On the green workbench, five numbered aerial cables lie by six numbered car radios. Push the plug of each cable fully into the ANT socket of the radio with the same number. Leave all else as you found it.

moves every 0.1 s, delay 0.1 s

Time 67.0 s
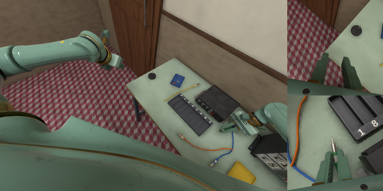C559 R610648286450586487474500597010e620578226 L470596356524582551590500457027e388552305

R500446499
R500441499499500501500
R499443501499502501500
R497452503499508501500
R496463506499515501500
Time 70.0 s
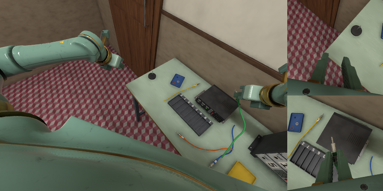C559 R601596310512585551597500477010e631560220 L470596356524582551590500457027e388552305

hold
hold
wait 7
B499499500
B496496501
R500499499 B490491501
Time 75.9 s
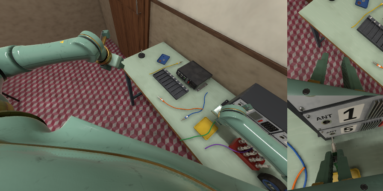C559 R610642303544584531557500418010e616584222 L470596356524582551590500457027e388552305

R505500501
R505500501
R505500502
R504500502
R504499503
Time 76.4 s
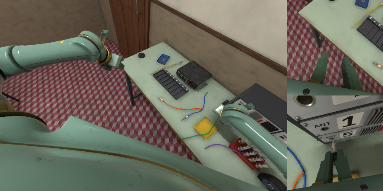C559 R612642304544584530557500418010e616584222 L470596356524582551590500457027e388552305

R504499503
R504499503
R504500503
R505500503
R506499503
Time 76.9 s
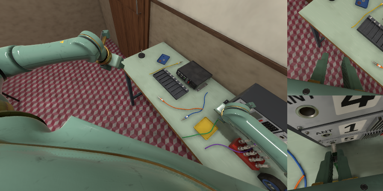C559 R614642306544585530557500418010e617583223 L470596356524582552590500457027e388552305

R507499504
R507499504
R507500504
R508500504
hold
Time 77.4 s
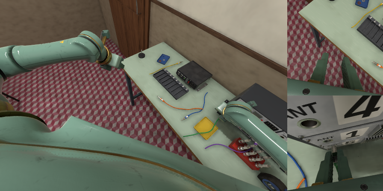C559 R616642307543585530557500418010e617583224 L470596356524582552590500457027e388552305

hold
R504500502
R502500500
Re502498500
R502500500501500499510
R502500500501500499507
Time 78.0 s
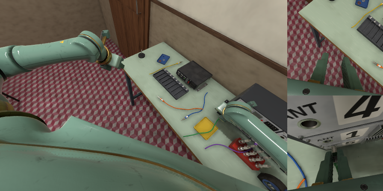C559 R615642306543585530557500418010e617582224 L470596356524582551590500457027e388552305

hold
R497501498501501499500
R495503497501501498500
R494504496
R495504496
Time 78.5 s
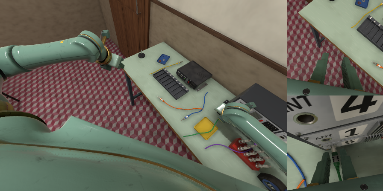C559 R615643306545583531557500418020e617583223 L470596356524582551590500457027e388552305

R497503497
hold
hold
R500499500500500500497
hold
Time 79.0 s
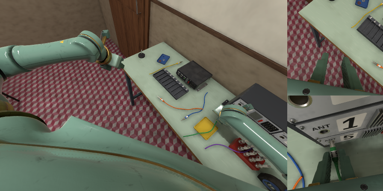C559 R614644305546583531557500418017e616584223 L470596356524582551590500457027e388552305

R500499500500500500486
hold
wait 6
R502499500
R504499501
R506499502
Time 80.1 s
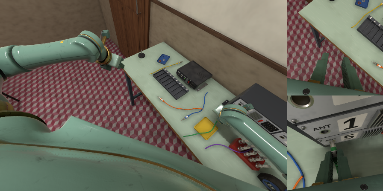C559 R614644305545583531557500418010e616584223 L470596356524582551590500457027e388552305

R507500504
R509500505
R511500506500500499500
R512500506
R511500506
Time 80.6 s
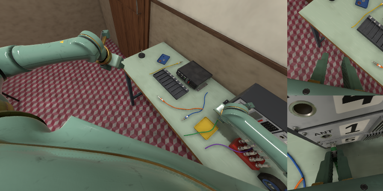C559 R615644306544584531557500418010e617583224 L470595356524582552590500457027e388552305

R511500506500501500500
R511500506
R510500505
hold
R511500505
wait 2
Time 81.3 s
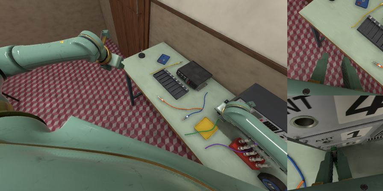C559 R617644307543585530557500418010e618583225 L470595356524582552590500457027e389552306

R505500502
R501500499
R500500498
hold
hold
R500499499500500500516
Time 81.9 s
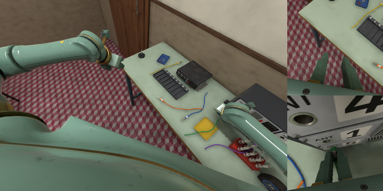C559 R616644307544584531557500418010e617583224 L470596356524582551590500457027e388552305

hold
hold
hold
R498497499
R497493497
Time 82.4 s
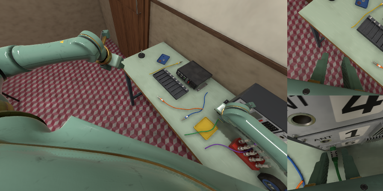C559 R616644307544584531557500418026e617583224 L470596356524582551590500457027e388552305

R492485493
R485476489
R481472487
R482475487e503497498
R487482491e502498500
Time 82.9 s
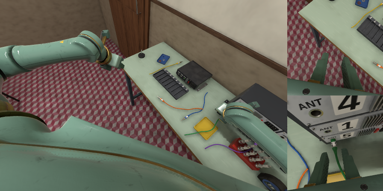C559 R610635302544584531557500418026e618582221 L470596356524582551590500457027e388552305

R494492496e500499501
hold
hold
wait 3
R499499500
hold
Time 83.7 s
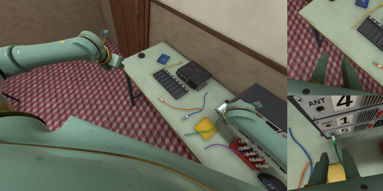C559 R606630300544584531557500418026e618581221 L470596356524582551590500457027e388552305

hold
hold
R500490500
R500480500
R499468501500498499500
R497462502500493499500
